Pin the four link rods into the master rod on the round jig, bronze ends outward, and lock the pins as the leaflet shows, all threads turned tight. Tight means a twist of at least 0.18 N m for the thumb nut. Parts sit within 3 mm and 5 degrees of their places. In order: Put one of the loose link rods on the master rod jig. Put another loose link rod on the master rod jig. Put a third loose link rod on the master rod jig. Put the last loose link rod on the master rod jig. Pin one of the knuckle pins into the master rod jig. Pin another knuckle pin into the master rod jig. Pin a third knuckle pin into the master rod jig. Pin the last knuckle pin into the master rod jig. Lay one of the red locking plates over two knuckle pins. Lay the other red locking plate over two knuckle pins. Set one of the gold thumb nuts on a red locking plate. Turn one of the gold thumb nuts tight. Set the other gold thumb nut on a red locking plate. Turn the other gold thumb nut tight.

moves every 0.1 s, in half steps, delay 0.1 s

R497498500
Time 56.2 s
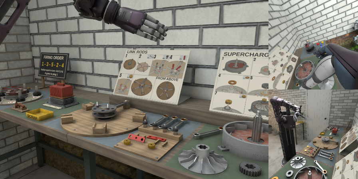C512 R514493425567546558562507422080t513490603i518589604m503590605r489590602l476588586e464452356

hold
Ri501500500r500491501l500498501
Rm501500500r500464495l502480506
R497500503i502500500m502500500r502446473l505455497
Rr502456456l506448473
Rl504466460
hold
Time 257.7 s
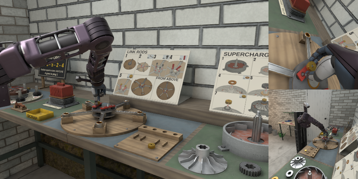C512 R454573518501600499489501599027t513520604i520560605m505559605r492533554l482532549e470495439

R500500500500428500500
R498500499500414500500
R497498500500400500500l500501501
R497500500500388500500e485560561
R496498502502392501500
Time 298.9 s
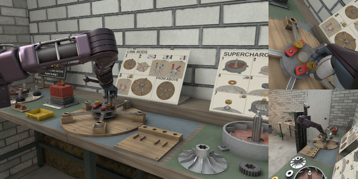C512 R468573508499600499533501594017t512525604i521554605m505556605r492533550l482533545e475505425

R499498502501616498500e492504562
R499498502500622500500e479476590
R499500502500624500500e459444612
R499500502498624499500r500501499l500501499e439426624
R500500500500624497500t502515495i498492498m500492497e422424625
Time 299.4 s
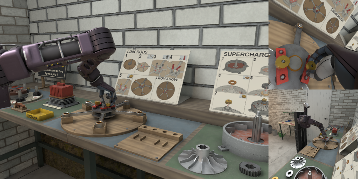C512 R468573508499600500596501526017t512525604i521554605m505555605r492533549l482534544e469499446

R501498498500622497500t503516495m500491497e415442614
R501498498500620497500t503515495m501492497r499501499l500501499e423466597
R498498499500586500500t502517495
R498498499500544500500t502518494
Rt502516495i498494498m500493497r500501500
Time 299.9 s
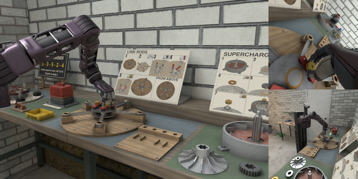C512 R468573508500600500588500452017t511524604i521553605m506555605r491535547l482535543e455491464

Rt503516495
Rt503518494i498493497m499492497r500501500
R498498499500496500500t502511497i499495498m500495498
R498498499500490500500t500502500i500499500m500499500e497492497
R498498499500472500500t499498500i500502500m501502500r500499500
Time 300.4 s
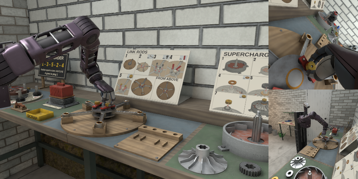C512 R468573508500600500587500451019t512523604i521554605m506555605r492536547l482535543e455491465

R500498500500434500500t499496500i500504500m500504500
R500500500500398500500i500504500m500504500
R497500497502378501500e549488418
R494500498500374503500e574526392
R494500500500374503500i500501500r500500502l500500501e586562371
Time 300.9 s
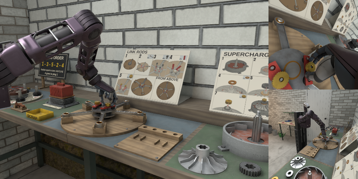C512 R468573508500600499597501525027t511519604i521558605m506559605r492535547l482535543e463489450

R497500500500374500500t501500500r500500503l500498504e580586363
R500498500503374500500i499501500r500499503l500499503e554570378
R498498499503382500500r500499505l501498505
R499498502503402500500
R497498500503418500500r500500503l501499503
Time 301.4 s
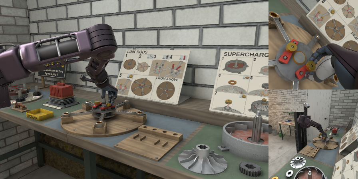C512 R468573508500600499541501591027t512519604i520559605m506560605r492533552l482533547e474501429

R499498502502430501500r500500502
R500498500500432500500l500500501e502508491
R500498503501432498500r500500501l500500501
R499500502500430500500
R498498499500426500500r500500501
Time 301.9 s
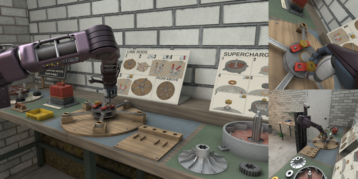C512 R468573508500600499479501598027t512519604i520559605m506560605r492534555l482533550e475505425

R496498499500408500500
R496498499500392500500e499558547
R496500502502380501500
R496500502502382501500
R496500502502420501500
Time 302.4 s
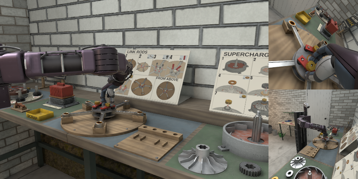C512 R468573508500600500413500548027t512519604i520559605m506560605r492533556l482533550e475518437

R496498499500464500500
hold
hold
hold
R497500503498504499500t500505500i500496500m500495500e501492498
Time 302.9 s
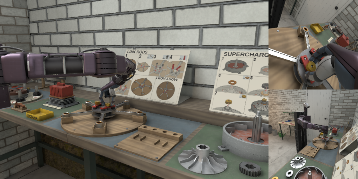C512 R468573508500600500406500534027t512519604i520559605m506560605r492533556l482533550e473519440

R497498503498508499500e498490496
R497498500500516500500i500496500m500494500
R498498499501528498500t500499500i500496500m500494500
R498500499501560498500t501504499i500499500m499498499
R500500500500594497500t502511497i499496499m499495497r500500498l500501499e514470425
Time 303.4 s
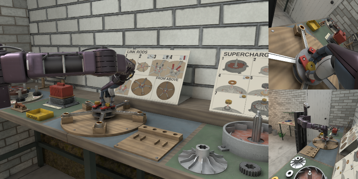C512 R468573508500600500412500547021t512521605i520555605m506555606r492533556l482533550e474518438

R500500500500610500500t502518495i499494498m499492496l501500498
R500498500500610500500t502518495i499492498m500491496r500500497
R497498500502598501500i499491497m500490496l501500498e495428469
R497498500503582500500t501516495r500500498l500500498
R497498500502572501500r500500498l500500498e486434507
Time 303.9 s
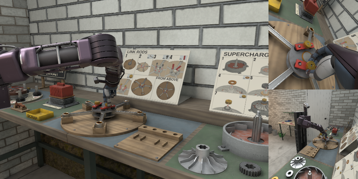C512 R468573508501600499475501597018t513524604i520555605m505555605r492533553l483533548e476508425

R496500499500570500500r500500498l500500498e493472502
R496500499499578502500e505520494
R497498500500588500500i498492498r500500498l500501498
R499498502501602498500
R499498502501612498500
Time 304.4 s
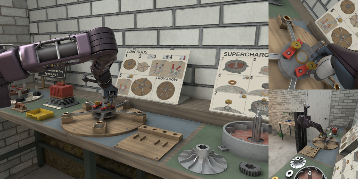C512 R468573508500600499544501590018t511525604i520555605m505555605r492533549l482534544e475504427

R499498502501620498500t504516495r500501498l500501499e486500575
R499500502500622500500e467466603
R499500502498622499500e444434621
R499500502498622499500e425424625
R500500500498624499500r499501499l500501499e413434620
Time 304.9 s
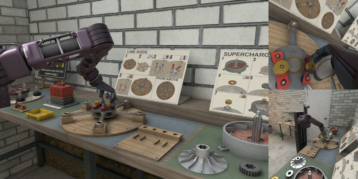C512 R468573508499600500597501523018t512524604i520555605m505555605r492534548l482535543e470499444

R500498500500624497500e419462604
R499498502500600497500e443490573
R499498502500558500500
hold
hold
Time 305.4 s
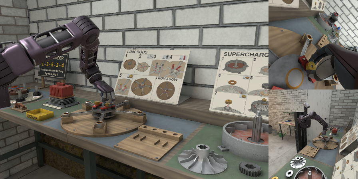C512 R468573508501600500587499451018t512524604i520554605m505554605r491535547l482536543e455491465

hold
R499498502500494500500t501509498i499496499m500496499r500501500
R500498500500482500500t500499500i500499500m500499500r500500499
R500498500500446500500t500498500i500502500m500502500r500499500
R500500500500408500500t500496500i500504500m500504500r500499500e519470453
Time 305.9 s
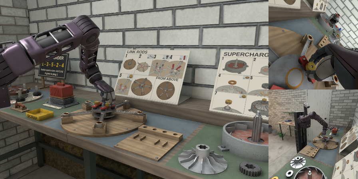C512 R468573508500600500590500457020t512522605i520554605m505555606r491535547l482536543e455491464

R496500499499384502500e537478429
R494500498499376502500r500501500e566514401
R494498498500374503500r500500501l500500501e587554374
R498500499502374501500i500501500m500501500r500499503l500499503e584582361
R500500500503374500500r500499506l501498504e561578373
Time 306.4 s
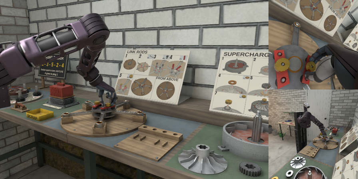C512 R468573508499600499582501557027t512519605i520559605m505559606r492534548l481535544e470495440

R500500500503378500500l501498505
R498500499500394500500
R497498500502416501500r500501503l500499502
R499498502502428501500r500500502l500500501
R500498500502432501500l500500501e501500493
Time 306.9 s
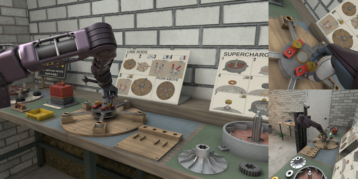C512 R468574508500600499515501599028t512519605i520559605m505560606r492534554l482533549e474499426

R502498501501432498500r500500501l500500501
R499500502501430498500
R497500500500428500500
R497500500500414500500
R497498500500398500500
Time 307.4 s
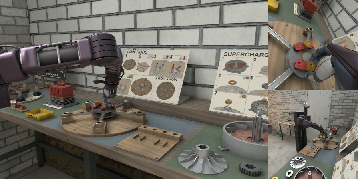C512 R468573508500600499465501594028t512519605i520559605m505560606r492534555l482533550e476507425

R496498502500384500500e493550567
R494498500500378500500
R494498500502408501500
R496500499502450501500
hold
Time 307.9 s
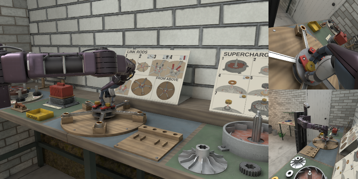C512 R468573508499600500406499535028t512519605i520559605m505560606r492534555l482533550e473519440

hold
hold
R497498500498504499500t500505500i500495500m500494500
R497498500498510499500
R497496500498516499500t500505500m500494500
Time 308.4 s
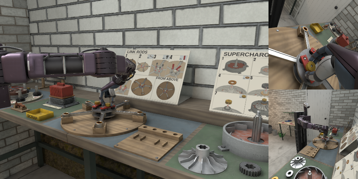C512 R468573508500600500407500536022t512521605i520556605m505556606r492534555l482533550e474519440

R497498500501528498500t501500500i500497500m500499499
R497498500501560498500t501507498i500497499m500496498
R500500500501594498500t502514496i499494498m499493497r500500498l501500498e514464425
R500498500500610500500t502519494i499492497m499490496
R498498499500610500500t502517495r500500498
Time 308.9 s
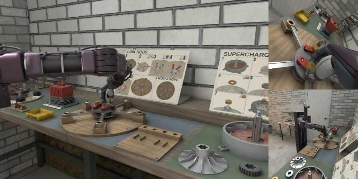C512 R468573508501600499439501579018t513524604i520555605m505555605r492534554l482533548e476514428

R497498500500598500500t501516495i499491497r500500498l501500498
R497498500502584501500m500490496r500500498e488424492
R497498500502572501500r500500498l500500498e485432508
R496498499500570500500i498492498r500500498l500500498e493470502
R496498499500576500500e505520494
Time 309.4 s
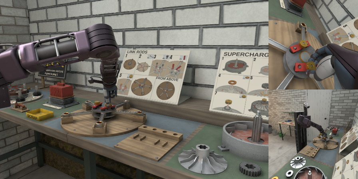C512 R468573508500600499502501600017t511524604i521554605m505555605r492534551l482533546e474500426

R497498500500588500500t503516495r500500498l500500498
R500498500501600498500
R499498502501612498500
R499498502501620498500r500501498l500501499e484498581
R497498500500624500500e467466603
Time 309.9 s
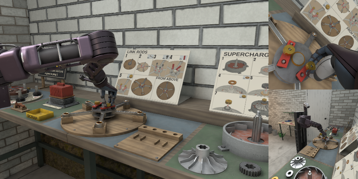C512 R468573508500600500575500567018t512524604i520554605m505555605r492534549l482533544e474505433

R497498500498624499500e446436619
R497498500498622499500e428430625
R498498499498624499500e413432620
R500498500498624499500e419460604
R499498502498600499500e441488576
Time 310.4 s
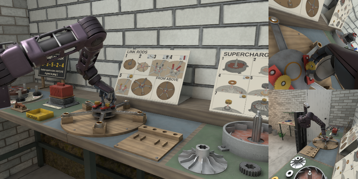C512 R468573508500600500596500473018t512523604i520554605m505554605r492535548l482534543e458491460

R497498500500556500500
R497498500500520500500
hold
hold
R497498500500494500500t502513496i499494498m500493497r500501500l500501500
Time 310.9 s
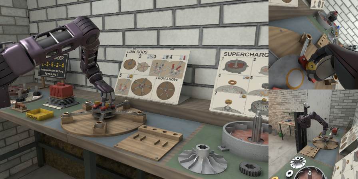C512 R468573508500600500586500450018t512523604i520554605m505554605r492535548l482534543e454492465

R498498499500482500500t501504499i500498499m500498499
R498498499500444500500t500499500i500501500m500501500r500499500l500499500
R498498499500406500500t500497500i500503500m500503500r500499500l500499500e519468453
R496498499500382500500t499497500i500504500m500504500e537478429
R497500497499374502500e564512400
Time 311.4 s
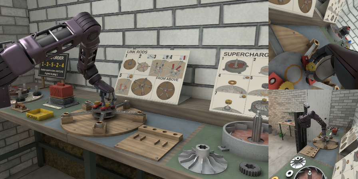C512 R468573508500600500600500499024t513520604i520556605m505557605r492534548l482534543e458487457

R496500499500374503500i500502500m500502500e585556376
R498500499502376501500i500502500r500500502l501499503e583584366
R498498499503376500500m500501500r500501504e562578372
R498498499501378498500t501500500r500500504l501499505
R498498499501396498500
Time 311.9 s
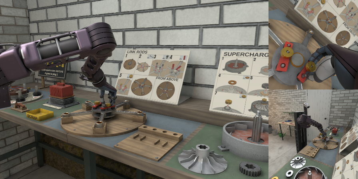C512 R468573508500600499553501585027t512519604i520559605m505559605r492535551l482533546e474501430

R499498502502414501500r500500502
R499500502502428501500l500500502
R502500501502432501500r500500502
R502498501501432498500
R499498502501432498500r499500502
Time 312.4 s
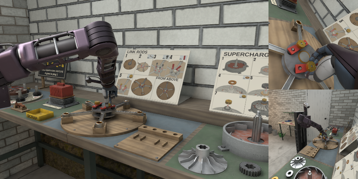C512 R468573508500600499499501600027t513519604i520559605m505559605r492534554l482532549e474499426

R497500500500428500500
R496500499499414502500r500499501
R497500500500398500500
R496498502500384500500e493550567
R496500502500378500500
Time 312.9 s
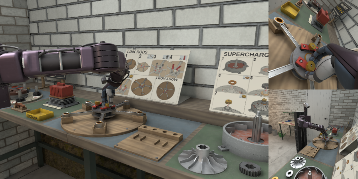C512 R468573508500600499435501576027t513519604i520559605m505559605r492534555l482532550e476514427

R494498500502406501500
R496498499502450501500
hold
hold
hold
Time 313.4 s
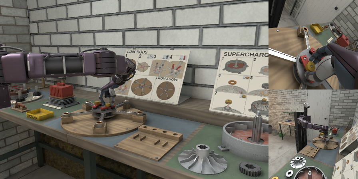C512 R468573508499600500406499534027t513519604i520559605m505559605r492533555l482532550e473519441

R496500502498504499500t500505500i500497500m500495500
R496500502498510499500
R497500500500516497500i500497500m500495500
R498500499501528498500t500499500i500497500m500495500
R498500499500560500500i500497501m500499500
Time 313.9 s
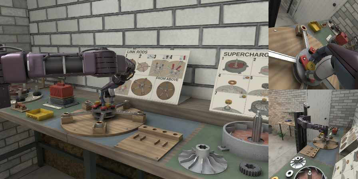C512 R468573508500600500410500543021t513521605i520556605m505555606r492533555l482532550e474519438

R498500499500594500500i500496501e514466428
R498500499500610500500t500505499i499500500m500497499
R498498499501612498500t501512497i499496498m500493497r500501498l500501499
R497498500501598498500t501518495i498493497m500490496r500500497l501500498
R497498500503582500500t502517495i499492497e487422497
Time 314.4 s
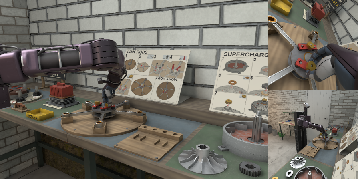C512 R468574508501600499468501595018t512524604i520555605m506554605r492534554l482533549e476508425

R497498500502572501500i499492497m499490496r500500498l501500498e486434507
R496498499500570503500r500500498l500500498e493468502
R494498500499578502500t502511498i499495499m499493498r500500498l500500498e505520494
R497498500500588500500t503512497r500500498l500500498
R497496500501602498500t504515496i499493499m500491497r500500498
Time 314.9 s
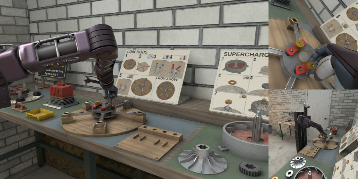C512 R468574508500600499521501598018t511524604i520555605m505554605r492533551l483533546e474501425

R497498503501612498500t503516495i499492498m500490496r500500498l500501498
R497498503501620498500r500501498e485498579
R496498502500622500500e467466603
R496498502498624499500t503517495l500501499e444438624
R496498502497624497500e426426626
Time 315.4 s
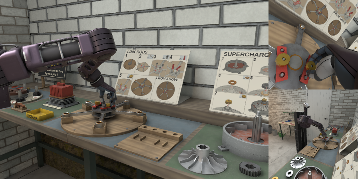C512 R468574508499600500595501532017t512524604i520554605m505554605r492534548l482534544e470500444

R497498500497624497500r499501499e413432620
R499498502498624499500e419462604
R499498502498602499500e442488574
R499498502500558500500
R499498502500522500500
